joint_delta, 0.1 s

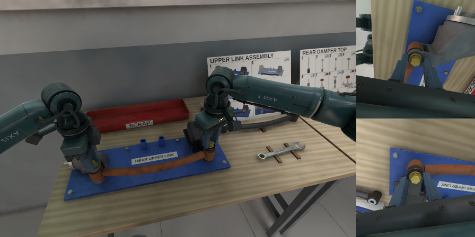R joints 79 44 -81 98 -98 91 -150, 477 -196 128, 0 0 -100, -41 91 0, 31. L joints 67 36 -66 99 -107 102 147, 469 163 126, -1 0 -100, 100 1 -1, 31. Torso joints 398. Base. Head -11 39. Camera 113 -17 537, 76 -15 -63, -20 -98 0

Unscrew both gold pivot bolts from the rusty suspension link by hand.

R496501505503497503607500 L506502491501504495402500 B500500500 E501500
